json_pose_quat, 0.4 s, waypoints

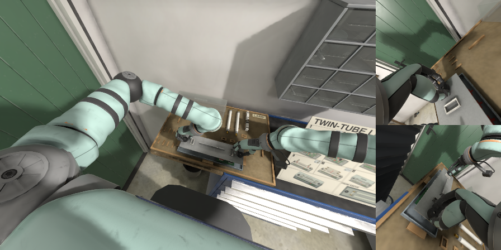R 366 -126 1044, 0 0 -100, 9 100 0, 17, tips 9 24 104, 21 54 105, 5 53 105. L 361 134 1046, -1 0 -100, 12 -99 0, 17, tips 18 -24 105, 21 -55 106, 4 -52 105. Base. Head 18 52. Camera 67 22 1560, 58 19 -79, 31 -95 0
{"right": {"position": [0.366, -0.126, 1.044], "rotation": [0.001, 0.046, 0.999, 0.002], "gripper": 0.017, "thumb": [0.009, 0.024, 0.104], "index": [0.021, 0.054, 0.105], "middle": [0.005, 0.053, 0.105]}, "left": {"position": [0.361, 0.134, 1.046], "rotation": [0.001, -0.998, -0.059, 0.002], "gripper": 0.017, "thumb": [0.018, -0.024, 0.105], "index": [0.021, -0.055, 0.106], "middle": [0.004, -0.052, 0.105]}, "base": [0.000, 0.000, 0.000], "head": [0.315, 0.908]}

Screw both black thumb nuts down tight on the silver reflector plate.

{"right": {"position": [0.364, -0.126, 1.044], "rotation": [-0.001, -0.129, 0.992, -0.002], "gripper": 0.025, "thumb": [0.010, 0.019, 0.104], "index": [0.021, 0.060, 0.106], "middle": [0.006, 0.059, 0.105]}, "left": {"position": [0.363, 0.134, 1.046], "rotation": [0.002, -0.971, -0.240, -0.001], "gripper": 0.025, "thumb": [0.017, -0.019, 0.105], "index": [0.021, -0.061, 0.106], "middle": [0.004, -0.058, 0.105]}, "head": [0.314, 0.908]}
